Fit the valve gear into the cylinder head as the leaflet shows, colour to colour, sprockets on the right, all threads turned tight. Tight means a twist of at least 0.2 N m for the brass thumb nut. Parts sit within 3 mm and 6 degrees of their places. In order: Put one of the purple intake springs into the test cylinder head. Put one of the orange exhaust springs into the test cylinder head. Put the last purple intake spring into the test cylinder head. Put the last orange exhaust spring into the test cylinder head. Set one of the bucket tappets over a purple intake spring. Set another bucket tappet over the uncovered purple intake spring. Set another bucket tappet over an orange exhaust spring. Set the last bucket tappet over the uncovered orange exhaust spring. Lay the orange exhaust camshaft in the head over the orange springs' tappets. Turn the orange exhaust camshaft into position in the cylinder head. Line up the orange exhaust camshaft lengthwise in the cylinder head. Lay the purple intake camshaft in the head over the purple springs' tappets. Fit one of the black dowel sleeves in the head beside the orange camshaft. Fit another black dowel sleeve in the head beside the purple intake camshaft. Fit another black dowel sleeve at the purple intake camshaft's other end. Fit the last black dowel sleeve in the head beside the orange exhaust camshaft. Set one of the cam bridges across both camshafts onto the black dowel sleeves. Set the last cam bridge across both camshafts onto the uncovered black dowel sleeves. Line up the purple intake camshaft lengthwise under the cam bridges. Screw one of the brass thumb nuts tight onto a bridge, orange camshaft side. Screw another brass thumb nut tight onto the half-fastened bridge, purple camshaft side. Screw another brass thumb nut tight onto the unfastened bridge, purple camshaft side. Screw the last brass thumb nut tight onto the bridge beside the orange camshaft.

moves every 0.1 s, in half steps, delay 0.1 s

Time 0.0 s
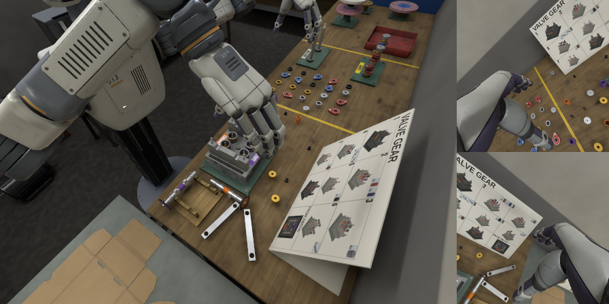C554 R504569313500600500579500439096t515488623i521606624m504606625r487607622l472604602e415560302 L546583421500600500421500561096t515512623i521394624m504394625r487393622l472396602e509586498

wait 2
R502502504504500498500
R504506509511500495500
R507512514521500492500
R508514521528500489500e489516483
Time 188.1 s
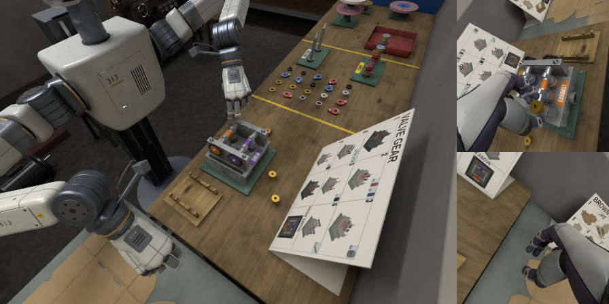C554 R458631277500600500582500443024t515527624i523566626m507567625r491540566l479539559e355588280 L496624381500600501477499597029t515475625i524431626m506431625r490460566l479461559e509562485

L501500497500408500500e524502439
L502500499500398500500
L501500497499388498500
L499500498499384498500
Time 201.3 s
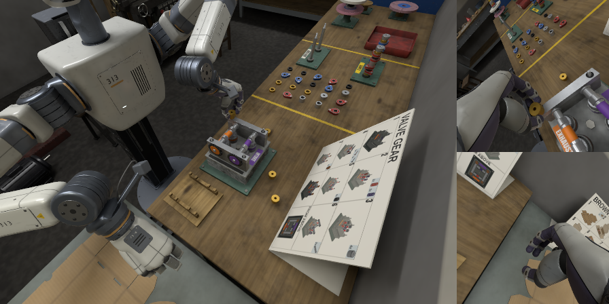C554 R458631277500600500582500443024t515527624i523566626m507567625r491540566l479539559e355588280 L497624381501600499437500422020t514474625i524440626m506438626r490460566l478461560e501543433

L498500501500498500500t502488497i499506498m500504498r500500497l501500498
Lt502486497i499507498m500506498l501499497
Lr500500497
Lr500500497l501500497
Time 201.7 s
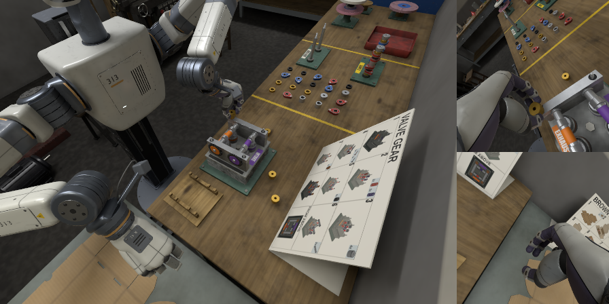C554 R458631277500600500582500443024t515527624i523566626m507567625r491540566l479539559e355588280 L496624380500600500439500421017t515472624i524440626m506438625r490460563l479461557e501543432

Lr500500497l500500498
L500500500500508500500r500500497l500500498
L500500500500534500500r500499497l500500498
L500500500500562500500
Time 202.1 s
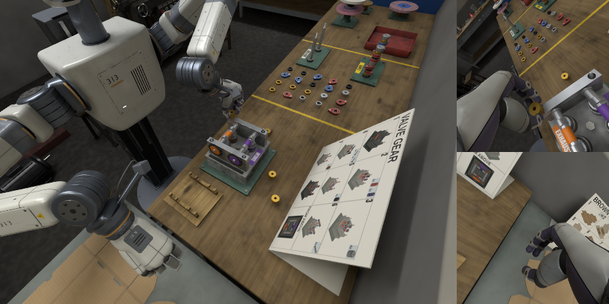C554 R458631277500600500582500443024t515527624i523566626m507567625r491540566l479539559e355588280 L497624380500600500436500423017t515472624i525441626m506438625r490460560l479460554e501543432

L501500502500590500500r500499498l500499498e509496551
L501500502500608500500
L501500502500614500500
L501500502500616500500t499487497r500499499l500499499e528528609
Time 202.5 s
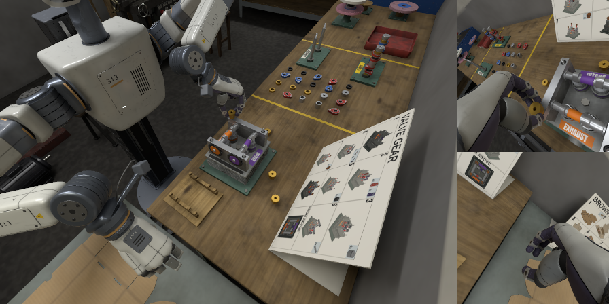C554 R458631277500600500582500443024t515527624i523566626m507567625r491540566l479539559e355588280 L496624380500600500402500479017t516472625i525440626m506439625r490459558l478459552e503543442

L501500502500616500500
L501500502500616500500e525558628
L502500504500612500500r499499499l500499499
L502500504498606501500
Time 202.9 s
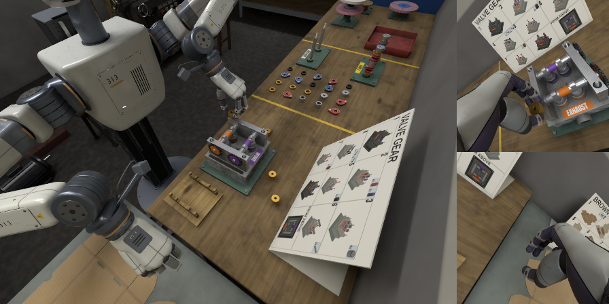C554 R458631277500600500582500443024t515527624i523566626m507567625r491540566l479539559e355588280 L496624380500600501418499557017t516472625i525440626m506439625r490458557l478459552e509551465

L502500504498598501500e506566590
L504500503498592501500
L504500503498588501500
L505500502498586501500
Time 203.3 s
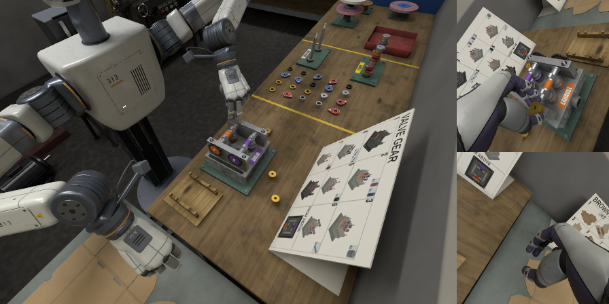C554 R458631277500600500582500443024t515527624i523566626m507567625r491540566l479539559e355588280 L496624380500600500465500594017t516471625i525439626m506438625r490458556l478458551e510564483

L505500502501584502500t498489497i498509497r500499500e521564506
L505500502501586502500e527570487
L505502502501592502500
L505502502501600502500
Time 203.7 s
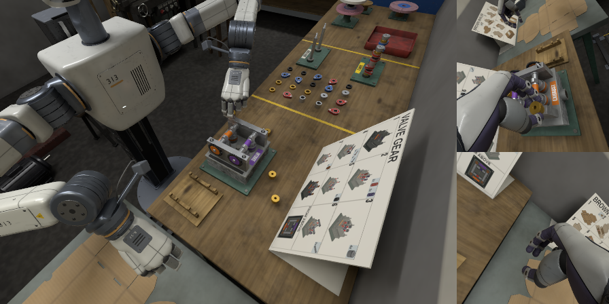C554 R458631277500600500582500443024t515527624i523566626m507567625r491540566l479539559e355588280 L496624380501600500533499594017t515470625i525439626m506437626r490457556l478458551e514576484

L505500502501610502500
L504500500501616502500e527516414
L504500500501618502500
L504500500501618502500e516504392
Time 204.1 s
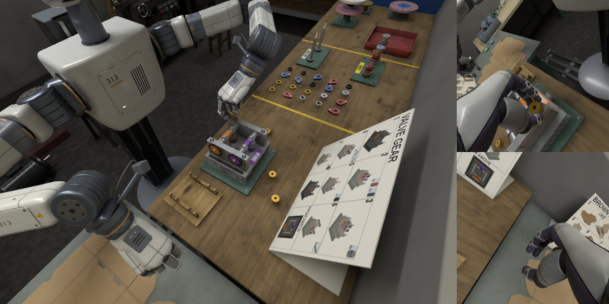C554 R458631277500600500582500443024t515527624i523566626m507567625r491540566l479539559e355588280 L496624381501600500589499545017t514470624i525439626m506437626r490457556l478458551e519582471

L504500500503618501500
L502500499503616501500t500491497m500508497e502502394
L502500499503618501500e494492396
L502500499503612501500t501493498i498506498m500505498e486466416
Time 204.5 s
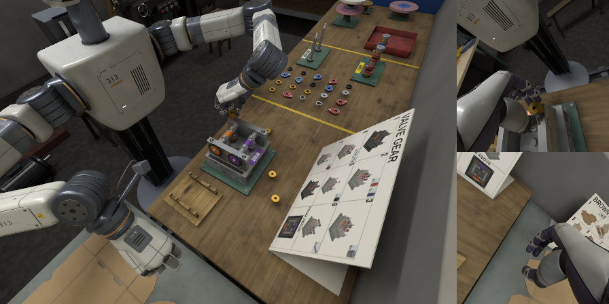C554 R458631277500600500582500443024t515527624i523566626m507567625r491540566l479539559e355588280 L496624381500600499593499464017t513471624i525440626m506437626r490457556l478458551e522583451

L502500499502594499500t500498500i500501500m500501500e483460433
L502498499502562499500t500501500i500498500m500498500e486466462
L502498499502506499500t500503500i500496500m500496500
L502500499502452499500t500505500i500491500m500493500r500500501l500500501e502492528
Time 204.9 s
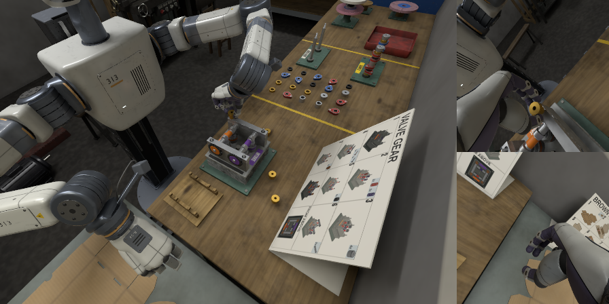C554 R458631277500600500582500443024t515527624i523566626m507567625r491540566l479539559e355588280 L496624381500600500560500420020t514473625i525438626m506436626r490457556l478458551e519577438

L501500502500412500500t501504500i500491500r500502503l501502503
L501500502500392500500t501501500i499495500m500498500l501502506e507498579
L501500502501384502500i499500500r500502506l500501503
L500500500501382502500m500502500r500501505l501502503e499496598
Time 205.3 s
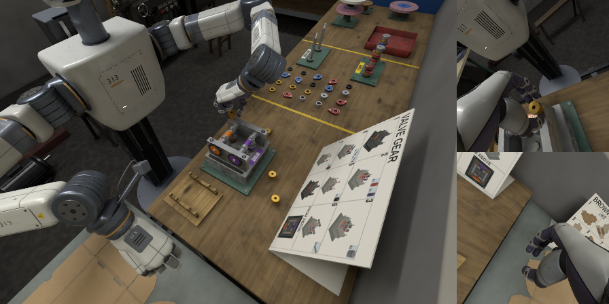C554 R458631277500600500582500443024t515527624i523566626m507567625r491540566l479539559e355588280 L497624381501600500596499471031t514476624i524430626m506430626r490459559l478460555e520576447

L500500500498384501500r500500504l501502503
L498498501497382499500r500500502e484492608
L498498501498384501500r500500502
L498498501498386501500r500500502l500499501e471482592
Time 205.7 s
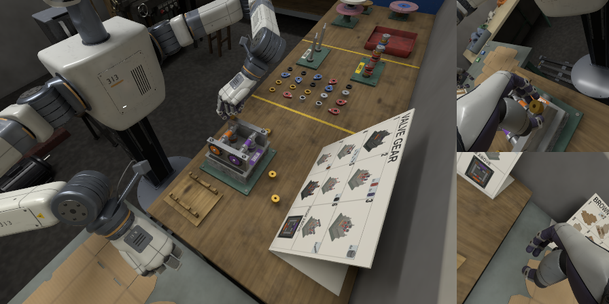C554 R458631277500600500582500443024t515527624i523566626m507567625r491540566l479539559e355588280 L497624381500600501586499551029t514475624i524431626m506432626r490460564l479462558e519575468

L500500500498394501500
L500500500497402499500
L500500500500410500500l500500501e471462536
L497498499500414500500
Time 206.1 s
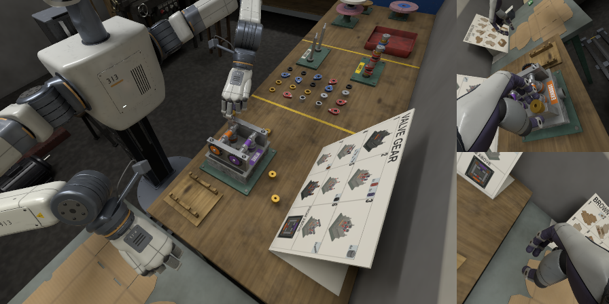C554 R458631277500600500582500443024t515527624i523566626m507567625r491540566l479539559e355588280 L497624381500600500530500595029t514475624i524431626m506432626r490460566l479461559e513571483

L497498499500418500500
L497500499500418500500
L500500500500418500500e501478475
L502500499500414500500e517500458
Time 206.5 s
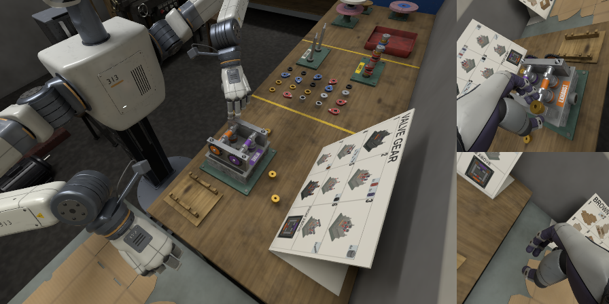C554 R458631277500600500582500443024t515527624i523566626m507567625r491540566l479539559e355588280 L496624381500600501472499596029t514475624i524431626m506432626r490460566l478461560e508562485

L504500498500404500500e525500432
L501500497500394500500
L498500496499388498500
L498500496499384498500e483436370
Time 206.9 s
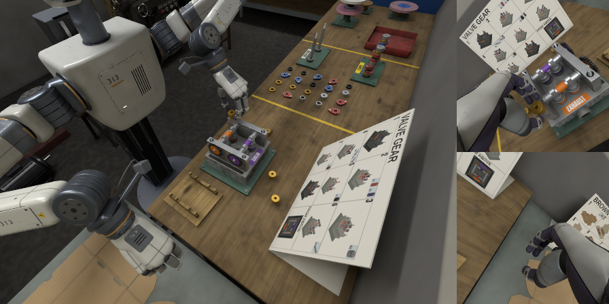C554 R458631277499600500582500443024t515527624i523566626m507567625r491540566l479539559e355588280 L497624381499600500418499557029t514475624i524431626m506432626r490460566l478461560e512559472

L499500498500382500500e471436372
L500500500503382501500t501495500i500507500m500506500e464446380
L501500502503380501500
L498500501503384501500t500498500i500508499m500506499e465474410
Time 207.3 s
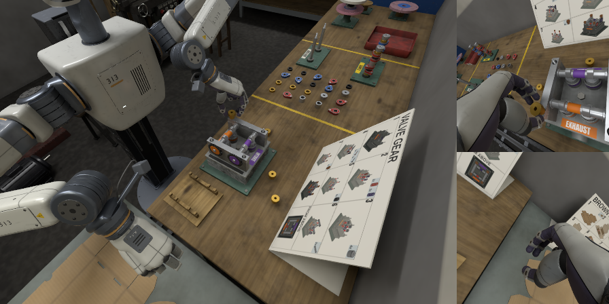C554 R458631277500600500582500443024t515527624i523566626m507567625r491540566l479539559e355588280 L497624381500600499402500479024t515474625i524435626m506435626r490460566l478461560e507547447

L500500500501398502500t500500499i500508499m500506499e462472432
L500498500500422500500i500505500m500506500
L500500500500476500500t501495499i499501499m500501499
L498500501501534502500t502489499i499502499m500503498r500500498l501500498
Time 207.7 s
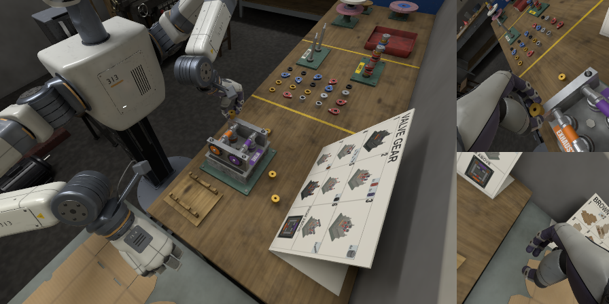C554 R458631277500600500582500443024t515527624i523566626m507567625r491540566l479539559e355588280 L497624381501600499434500425019t514475624i524441626m507439627r490460566l478461560e501543433

L497500499501580502500t502485497i499504498m500505497r500500497e508496543
L498500501500602500500t500487497l501499497
L501500502500614500500i499506498r500500497e532522589
L501500502500616500500t499489497m499506497r500500497l501500497
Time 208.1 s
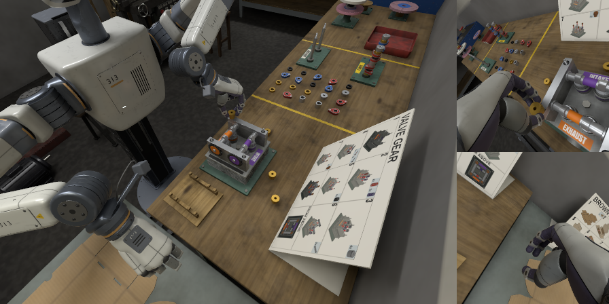C554 R458631277500600500582500443024t515527624i523566626m507567625r491540566l479539559e355588280 L496624380500600500407500463017t516471624i524440626m507438626r490460563l479461558e502543441

L501500502500616500500l500500498
L501500502500616500500t498489497r500500497l500500498e526556627
L502500504500614500500l500500498
L502500504500608500500
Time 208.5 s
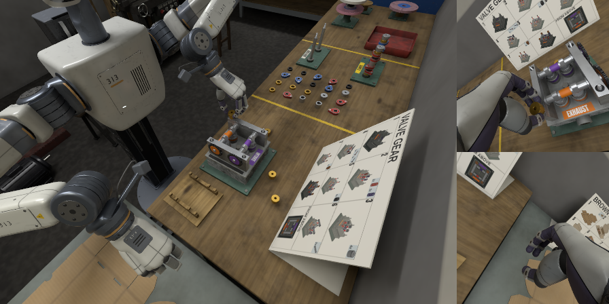C554 R458631277500600500582500443024t515527624i523566626m507567625r491540566l479539559e355588280 L496624380500600500415500552017t516472624i524440626m506439625r490460560l479460554e509552463

L502500504498600501500r500499497l500499498e504566596
L504500503498594501500
L504500503498588501500
L504500503499586503500t497490498r500499499l500499499
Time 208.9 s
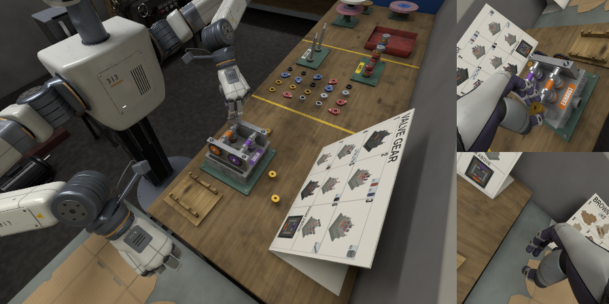C554 R458631277500600500582500443024t515527624i523566626m507567625r491540566l479539559e355588280 L496624380500600500469500595017t516471624i524439626m506438625r490459557l478459552e511565482

L505500502499586503500e514558511
L505500502501588502500e523564493
L505500502501592502500t496491497r499499499
L505500502501596502500
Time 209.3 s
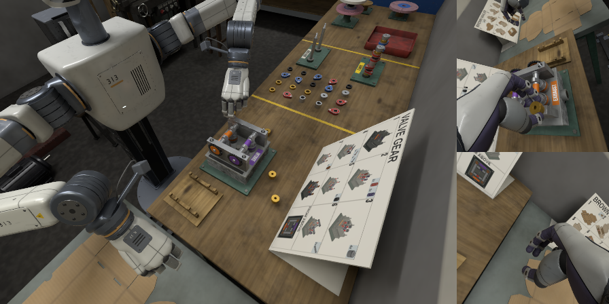C554 R458631277500600500582500443024t515527624i523566626m507567625r491540566l479539559e355588280 L496624380501600501529499596017t516470625i525438626m506437625r490458556l478458551e514576485

L505500502499604503500
L504500500499612503500e526516421
L504500500501616502500
L504500498503616501500
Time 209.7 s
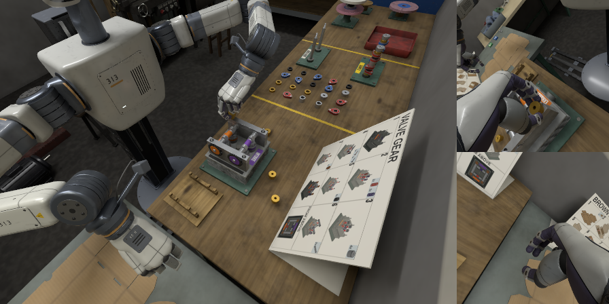C554 R458631277500600500582500443024t515527624i523566626m507567625r491540566l479539559e355588280 L496624381501600500586500550017t514470624i525438626m506437625r490458556l478458551e519582473

L504500498503618501500e512506392
L504500498501618502500
L502500499503616501500e497496397
L502500499503616501500t500493498i499506498e488472406
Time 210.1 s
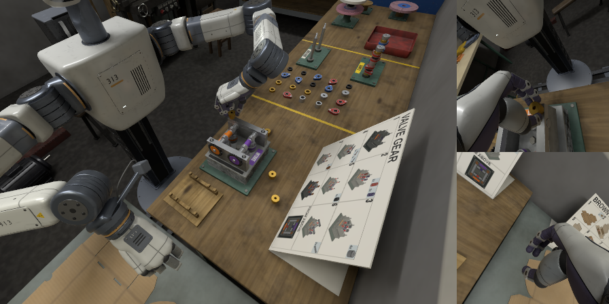C554 R458631277500600500582500443024t515527624i523566626m507567625r491540566l479539559e355588280 L496624381500600499595499470017t513470624i524439626m506437625r490458556l478458551e522583452

L501498497503602501500t500497499i500502499m500503499e480446427
L501498497502580499500t501500500i500498500m500499500e476436447
L500498500502548499500t500502500i500496500m500496500
Lt499504500i500495500m500495500e491480486
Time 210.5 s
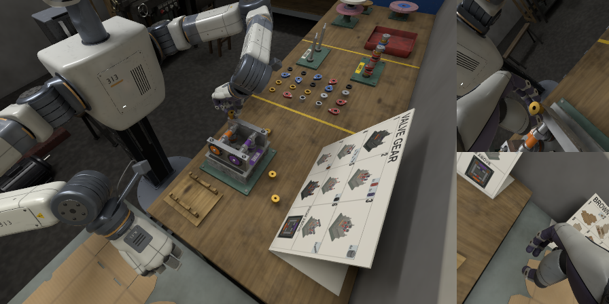C554 R458631277500600500582500443024t515527624i523566626m507567625r491540566l479539559e355588280 L496624381500600499558499418020t514472624i525438626m506436625r490457556l478458551e519575438

hold
L502500499500500500500t500502500i500497500r500500501
Lt501500500i499497500r500502503l500502504
Lr500502506l500501503
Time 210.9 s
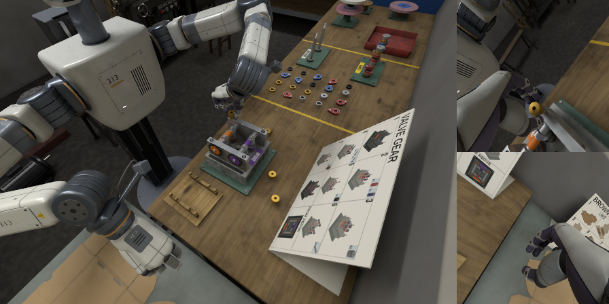C554 R458631277500600500582500443024t515527624i523566626m507567625r491540566l479539559e355588280 L497624381500600500554500416027t513475624i525433625m506431625r490458556l478458551e517572436

L498500501500488500500t501500500r500501504l501502504e498488505
L500500500500462500500r500500503l501501504e496476520
L501500502500432500500r500500502l501501504
L501500502500404500500r500500502l501500503
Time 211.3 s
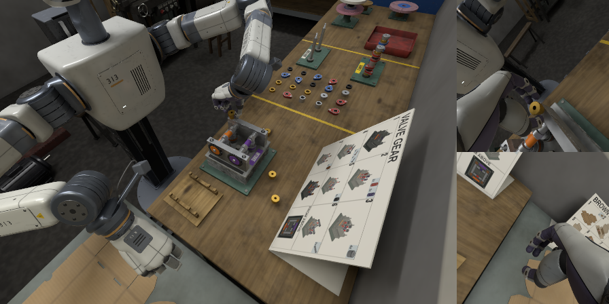C554 R458631277500600500582500443024t515527624i523566626m507567625r491540566l479539559e355588280 L496624380501600500568500427028t514475624i524431626m506431625r490459562l478461557e517570438

L501500502500390500500r500500502
L501500502500384500500r500500502l500500501e504502596
L500500500498384501500r500500502l500500501
L500498500498382501500i500501500r500500502e489492605
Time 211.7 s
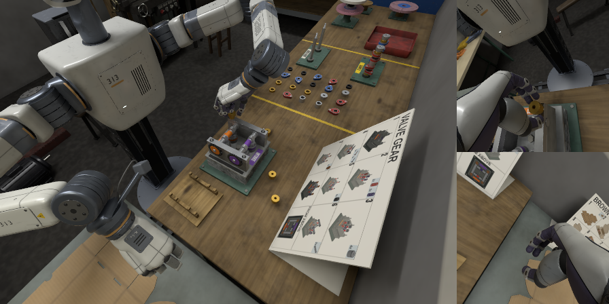C554 R458631277500600500583500443024t515527624i523566626m507567625r491540566l479539559e355588280 L497624381501600501600499495028t514475624i524431626m506431625r490459564l479461559e519571452

L500500500498382501500
L500500500497382499500e472480603
L499500503497388499500
L498498501498396501500e463464569
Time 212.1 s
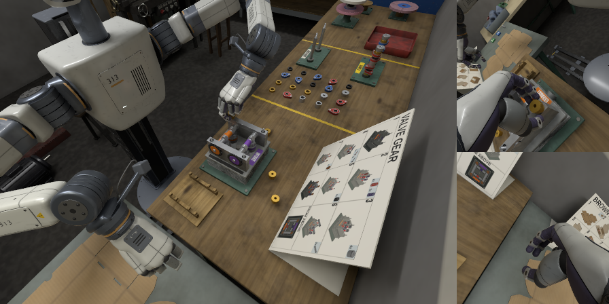C554 R458631277500600500582500443024t515527624i523566626m507567625r491540566l479539559e355588280 L497624381500600501571499570028t514475624i524432626m506431625r490460566l478461560e515569473

L497498499498404501500
L499498498500416500500
L500498500500426500500e460434509
L500500500500430500500
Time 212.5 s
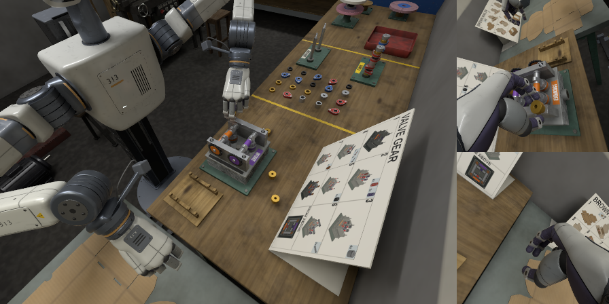C554 R458631277500600500582500443024t515527624i523566626m507567625r491540566l479539559e355588280 L497624381499600500515500599028t514475624i524432626m506431625r490460566l478461560e508560484

L498500501500430500500e467442487
L497500499500430500500e489472483
L502500499500428500500e506494477
L504500498500424500500e517502463
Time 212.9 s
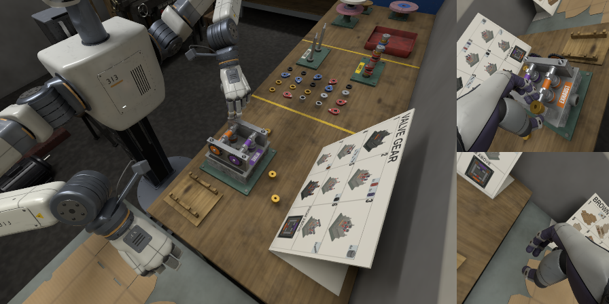C554 R458631277500600500582500443024t515527624i523566626m507567625r491540566l479539559e355588280 L496624381500600500466500594028t514475624i524432626m506431625r490460566l478461560e502549482

L502500499500410500500e526504439
L499500498500394500500e514480406
L498500496500386500500
L498500496500384500500e470442370
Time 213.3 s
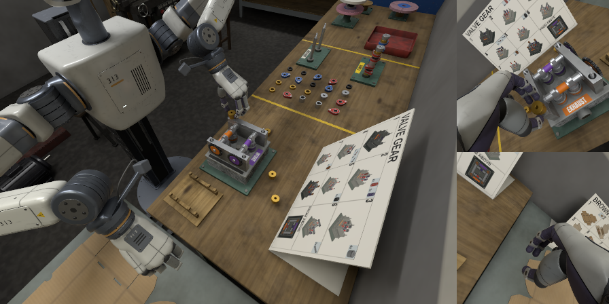C554 R458631277500600500582500443024t515527624i523566626m507567625r491540566l479539559e355588280 L497624381499600500415500553028t514475624i524432626m506431625r490460566l478461560e506548470

L499500498502384499500
L500500500502382499500t501496500i500506500m501505500e463464382
L498500501501380502500
L498500501501386502500t501501500i500506500m500505500
